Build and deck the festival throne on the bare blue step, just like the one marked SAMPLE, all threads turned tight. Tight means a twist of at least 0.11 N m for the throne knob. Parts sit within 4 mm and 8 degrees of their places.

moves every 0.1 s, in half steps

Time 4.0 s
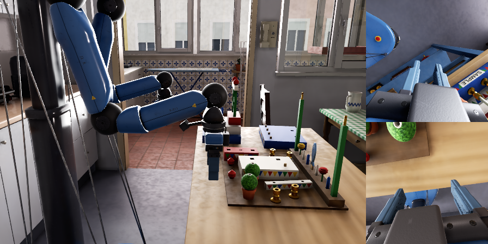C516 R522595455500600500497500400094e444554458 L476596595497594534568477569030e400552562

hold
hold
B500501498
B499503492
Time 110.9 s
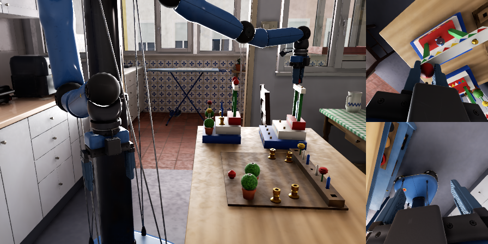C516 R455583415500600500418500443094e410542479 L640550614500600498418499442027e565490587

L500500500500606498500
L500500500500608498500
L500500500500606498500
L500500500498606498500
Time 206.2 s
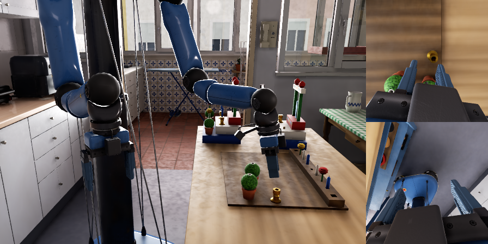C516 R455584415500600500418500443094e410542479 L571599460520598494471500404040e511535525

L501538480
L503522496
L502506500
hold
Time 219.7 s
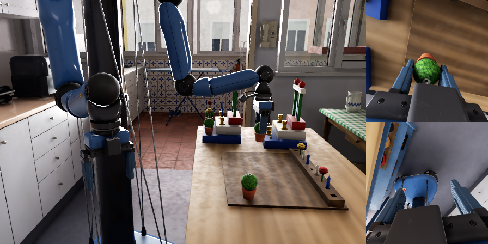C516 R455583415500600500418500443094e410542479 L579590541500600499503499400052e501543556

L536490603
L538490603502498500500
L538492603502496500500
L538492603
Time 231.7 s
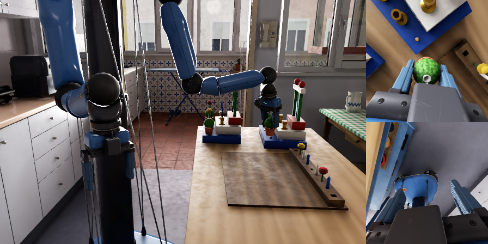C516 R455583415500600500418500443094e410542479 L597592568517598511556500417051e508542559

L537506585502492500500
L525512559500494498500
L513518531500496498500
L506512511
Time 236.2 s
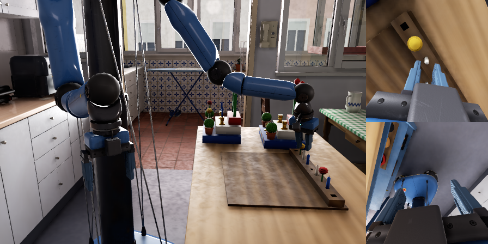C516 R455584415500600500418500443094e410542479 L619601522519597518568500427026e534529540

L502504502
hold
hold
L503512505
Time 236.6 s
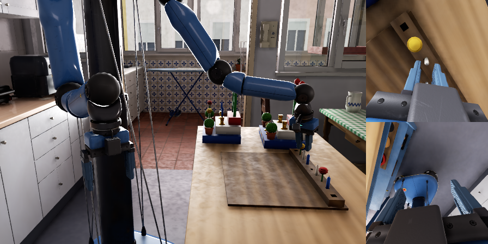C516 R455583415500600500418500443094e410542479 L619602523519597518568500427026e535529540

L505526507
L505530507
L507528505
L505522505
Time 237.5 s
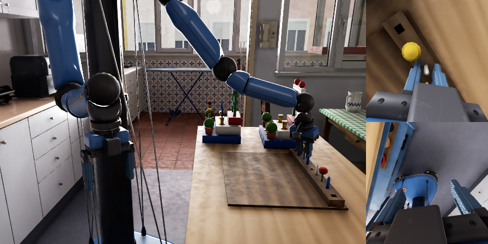C516 R455584415500600500418500443094e410542479 L621611525519597518568500427026e539525539

hold
hold
hold
hold
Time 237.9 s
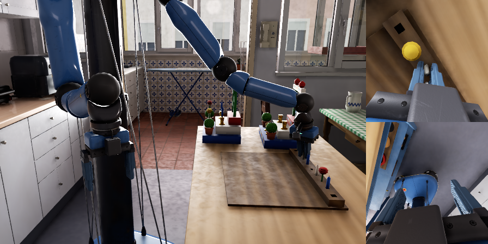C516 R455583415500600500418500443094e410542479 L620611524519597518568500427010e539525539

hold
hold
hold
L500476500
L500450502
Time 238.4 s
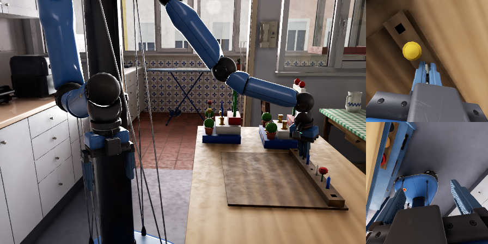C516 R455584415500600500418500443094e410542479 L620610525519597518568500427009e538526540

L499434506
L497426516500498500500
L494426537500496500500
L492432562500494500500
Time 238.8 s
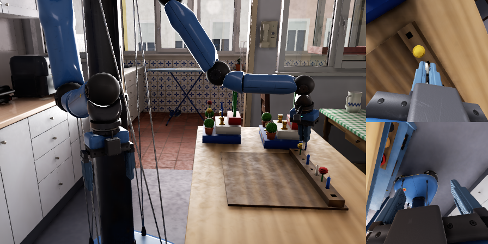C516 R455584415500600500418500443094e410542479 L620593528519597518569499428009e533530543

L489446581500494502500
L486460595502496502500
L487474601502496500500
L485484603500494500500
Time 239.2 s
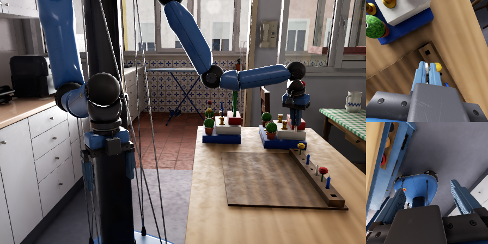C516 R455583415500600500418500443094e410542479 L617583548518597518572500430009e528534551

L485488603500494500500
L485492603502496500500
L485496603502496500500
L487500603502494500500
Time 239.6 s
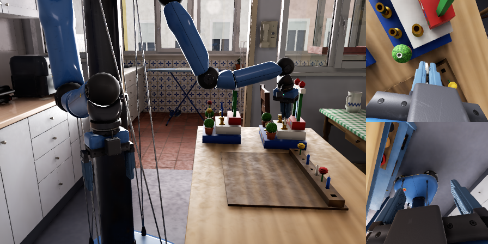C516 R455583415500600500418500443094e410542479 L614582571517597519574500433009e524536559

L487504603
L485506603500496500500
L485508603500494500500
L485510601
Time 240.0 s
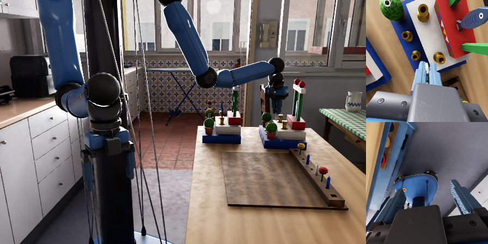C516 R455583415500600500418500443094e410542479 L611583595516597519577500436009e523536566

L486516597502496500500
L490520587500496498500
L492524560500496498500
L495526530
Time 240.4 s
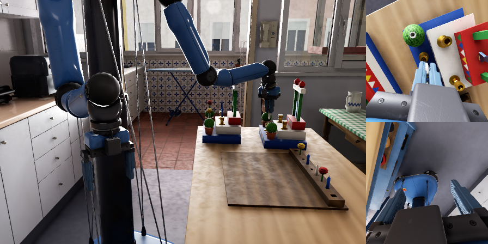C516 R455583415500600500418500443094e410542479 L608587612517597520578499438009e524535573

L498516510
L500504502
hold
hold
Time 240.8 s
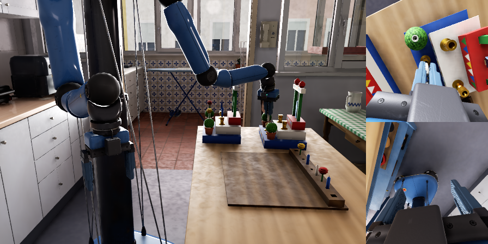C516 R455584415500600500418500443094e410542479 L608590614516597520579500438009e524535573

L500506500
L500514500
L500516498
L498516498
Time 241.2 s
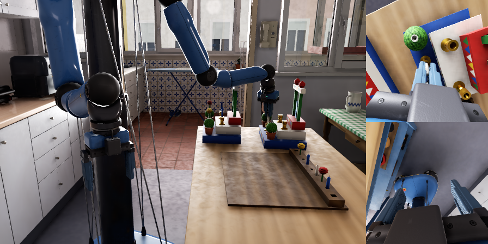C516 R455583415500600500418500443094e410542479 L608592614516597520579500438009e524535573

L498514500
L500514500
L500514500
L500512500500500502500
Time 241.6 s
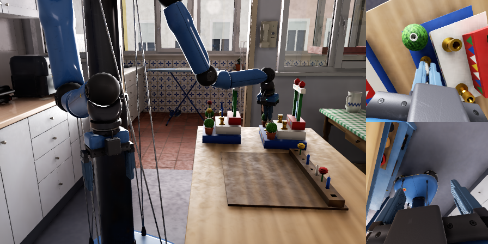C516 R455583415500600500418500443094e410542479 L608596614516597520579500438009e524535573

hold
L500502500
hold
hold
L500502500500500500514
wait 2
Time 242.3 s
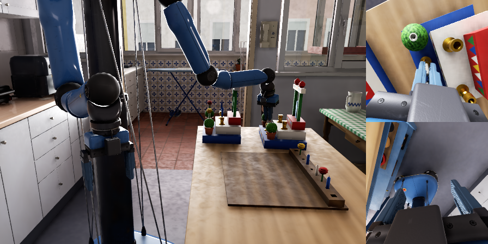C516 R455584415500600500418500443094e410542479 L608596614516597521579500438009e524535573

hold
hold
hold
hold
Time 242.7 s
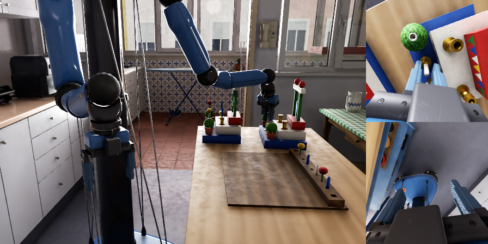C516 R455583415500600500418500443094e410542479 L608597614516597520579500438023e524535573

hold
hold
L495472495
L492444487500502500503
L488424474500514500500
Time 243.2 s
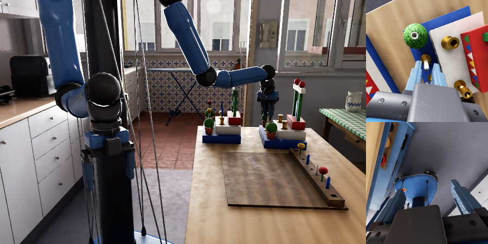C516 R455583415500600500418500443094e410542479 L607590613516597520578500438023e523536572

L488414460500526500500
L493416442500532500500
L498426427500534502500
L502438413500536502500
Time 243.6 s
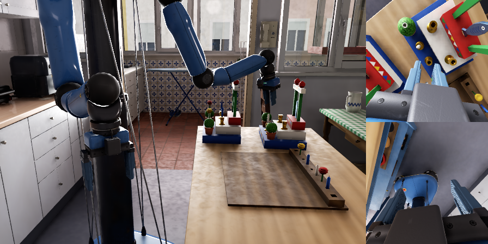C516 R455583415500600500418500443094e410542479 L605572601520596517562500422026e520538569

L505450406498538500500
L506462400498538500500
L507470396500536502500
L507478396500536502500
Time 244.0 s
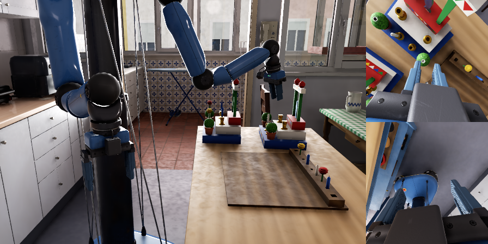C516 R455583415500600500418500443094e410542479 L607563579524597510538500407026e520538563

L509488394500538500500
L510498392498536500500
L510504392498536500500
L509512394500536500500
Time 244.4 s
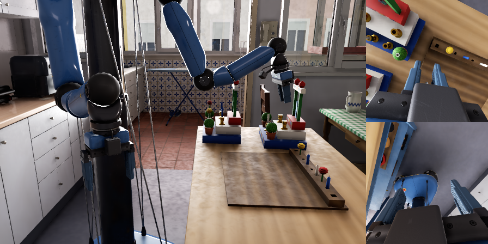C516 R455583415500600500418500443094e410542479 L609562555526597503510500401026e521538557

L509518396500536500500
L509526398498536500500
L511532398498538500500
L510538400498538500500
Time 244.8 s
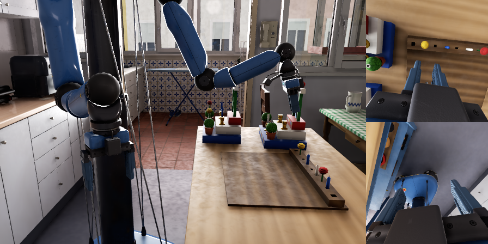C516 R455583415500600500418500443094e410542479 L611568531525597496482500402026e522537550

L510542404498536500500
L509548406500536500500
L509554408500536500500
L508560414498536500500
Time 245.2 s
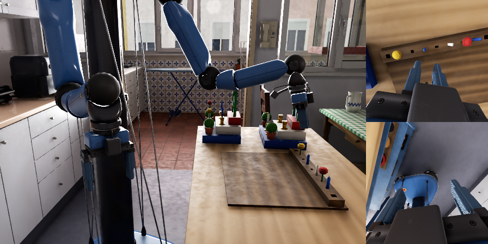C516 R455583415500600500418500443094e410542479 L613577513523597490458500409026e526534544

L511564419498536500500
L510572425498536500500
L511574435498534498500
L509568455500526498500
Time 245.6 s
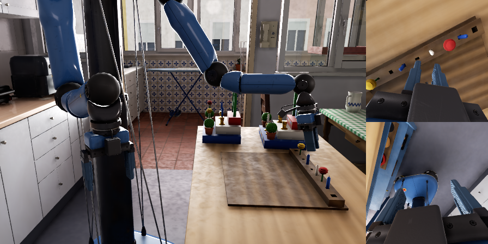C516 R455583415500600500418500443094e410542479 L615594493519597483433500426026e532529537

L510554475500516500500
L506530491498508500500
hold
hold
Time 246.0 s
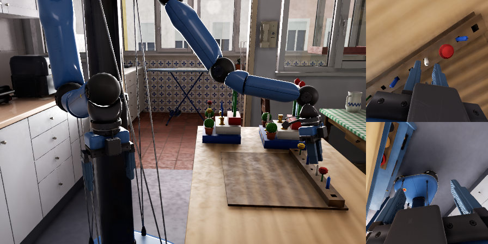C516 R455584415500600500418500443094e410542479 L617602490517597481427500432026e536526534

hold
hold
hold
L502500500
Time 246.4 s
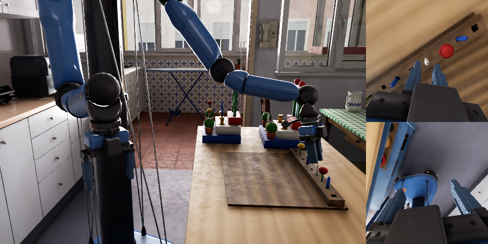C516 R455583415500600500418500443094e410542479 L617602490518597481427500432026e536526535

L502500500
L502500500
hold
hold
L502512498
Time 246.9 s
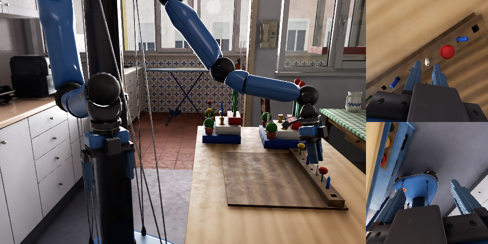C516 R455583415500600500418500443094e410542479 L617602490518597481427500432026e537526534

L505526495
L505532493
L505530493
L503522494
